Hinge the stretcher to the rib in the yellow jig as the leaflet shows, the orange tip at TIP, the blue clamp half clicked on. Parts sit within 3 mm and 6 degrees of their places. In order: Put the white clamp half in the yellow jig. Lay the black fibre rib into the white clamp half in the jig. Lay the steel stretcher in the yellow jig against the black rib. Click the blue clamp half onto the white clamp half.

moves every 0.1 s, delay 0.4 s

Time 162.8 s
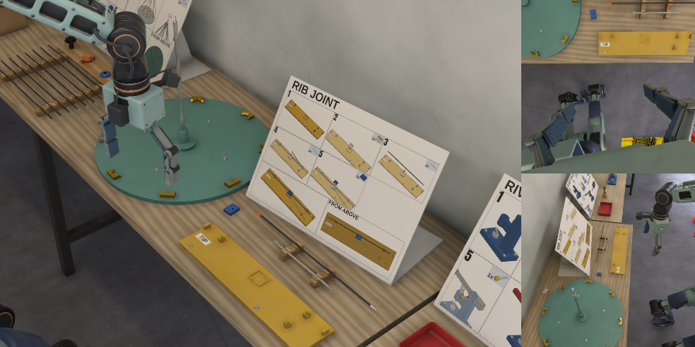C538 R445735554500600500580500440138e366627545

hold
B504499497
B513495490
B526489480
B539484471
B549480464
B555477459
B557476457
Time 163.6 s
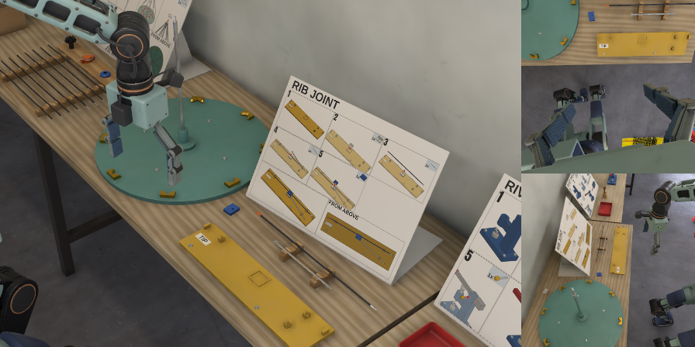C538 R450735554501600500578499437138e370627547

B555477458
B551478461
B544481466
B533486474
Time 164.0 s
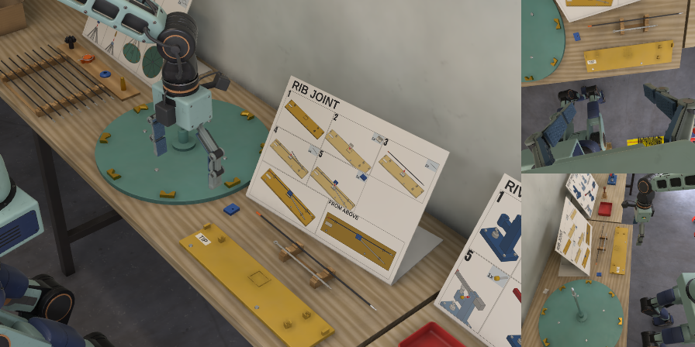C538 R470735553501600500571500430138e387627554

B521492484
B509497493
hold
hold
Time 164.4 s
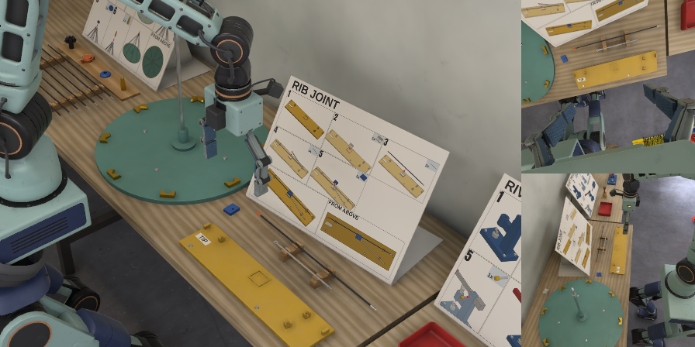C538 R491735549500600500563500422138e409627559

hold
hold
hold
R499503510500501500460
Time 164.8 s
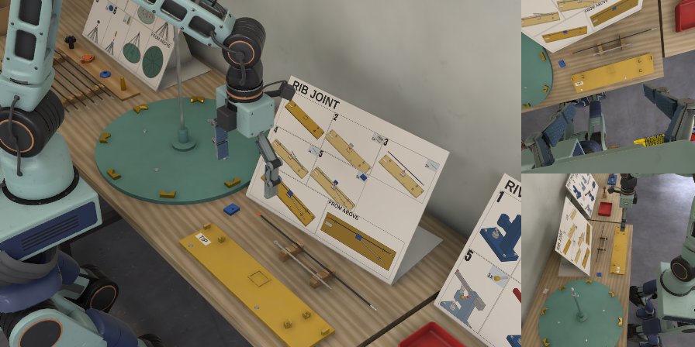C538 R494735548500600500562500421138e415627560

R499508522500502500460
R499513537500502500460
R498516547500503500460
R497519555500504500460
R497520558500504500460
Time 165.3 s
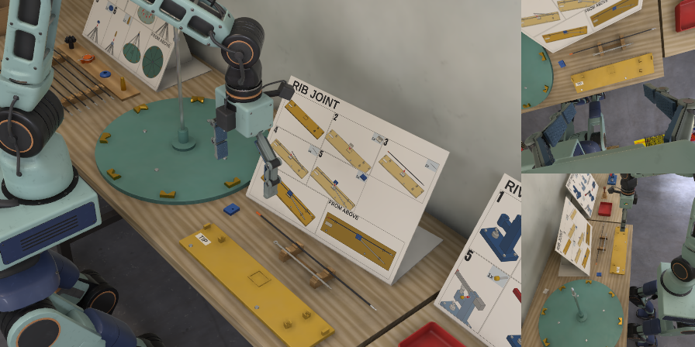C538 R494735549500600500561500421138e415627561

R497520559501504500460
R497520559501504500467
R498520559501504500500
R498520560501505500500
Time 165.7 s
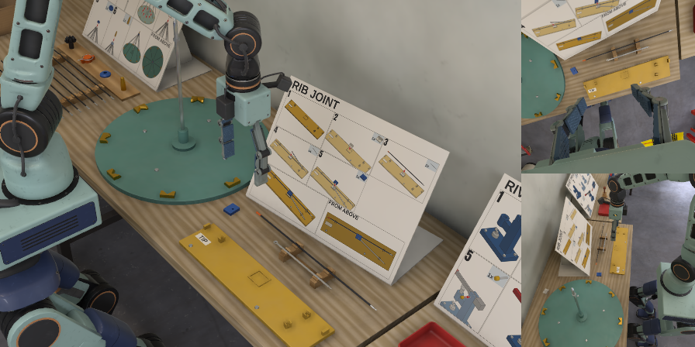C538 R493743572500600499557499418084e418628566

R497520558500504500500
R497519559501504499500
R498520558501504499500
R499520558501504500500
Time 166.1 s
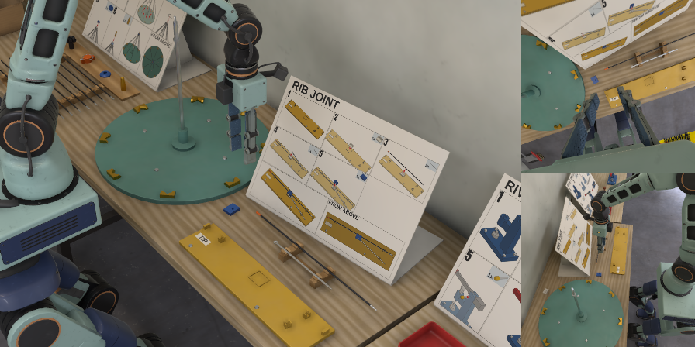C538 R492751595500600500552500415044e424630571

R504522558501504500500
R510524556501504499500
R517526554501503499500
R524527551502503499500
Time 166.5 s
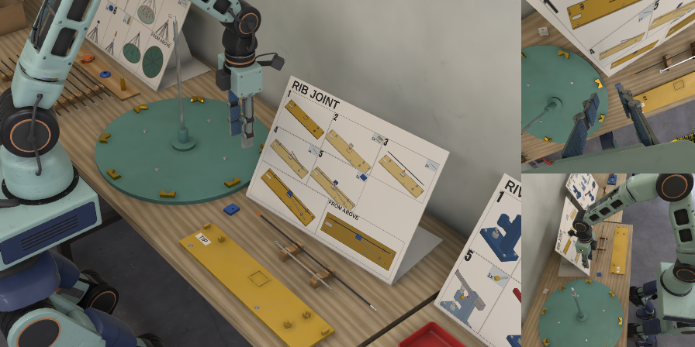C538 R491760620500600499546499411044e433636582

R530528547502503498500
R534528545502502497500
R534528542502502497500
R532527539502502497500
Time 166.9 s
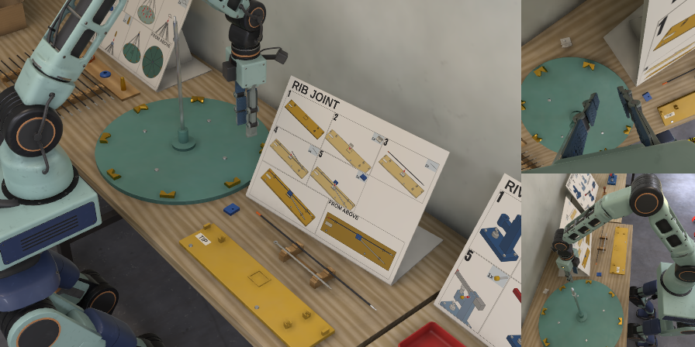C538 R496772648500600499541499409044e446652601

R525522531502501497500
R518517523502501497500
R512512514
R507508509501500498500
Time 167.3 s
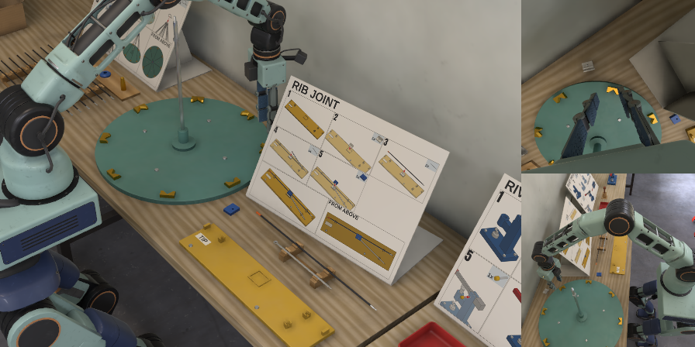C538 R508782665502600501538500407044e453667611

R505505505501500498500
R504503503
R502502501
hold
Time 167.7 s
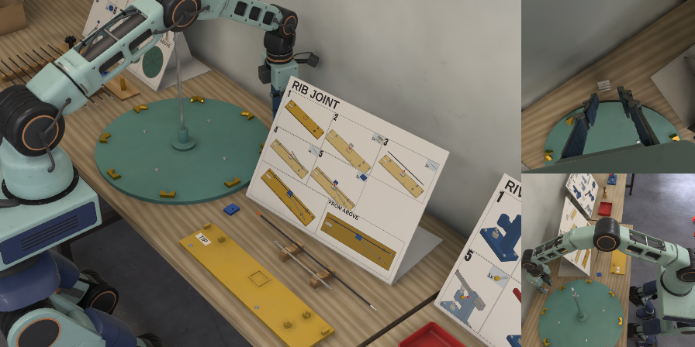C538 R516791677505600502536500407044e457683619

hold
R501499500
hold
hold
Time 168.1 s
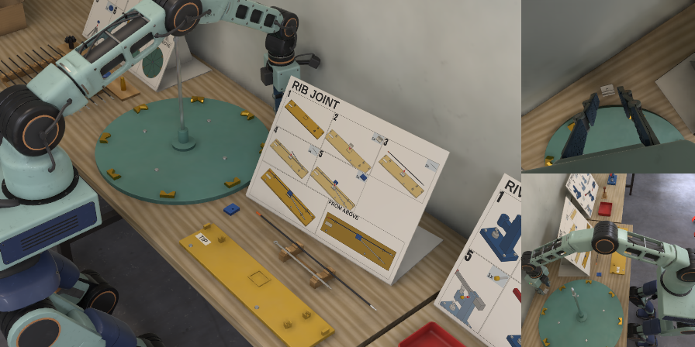C538 R517793678506600502536500407044e457684620

hold
R500506500
R501511500
R501512501
R500509501
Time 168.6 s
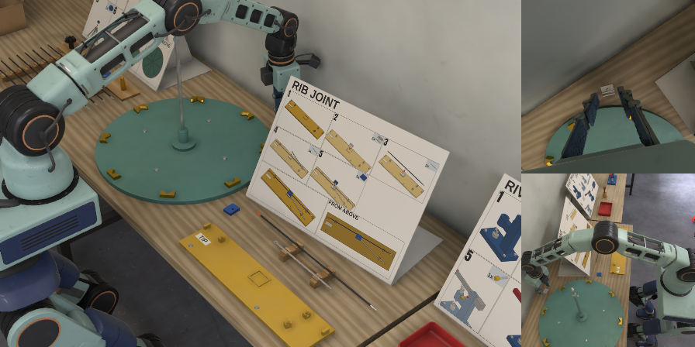C538 R517792678506600503536500407044e457684620

R500506500500500499500
R500504500
R500503500
R500501500
